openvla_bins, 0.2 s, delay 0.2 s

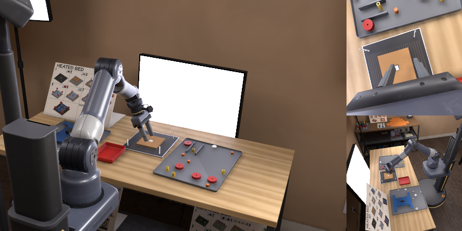R -120 100 1975, 35 90 25, -37 38 -85, 52. Base. Camera 976, 3 -91 -42

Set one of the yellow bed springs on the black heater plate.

140 135 103 132 103 131 66 128 128 128
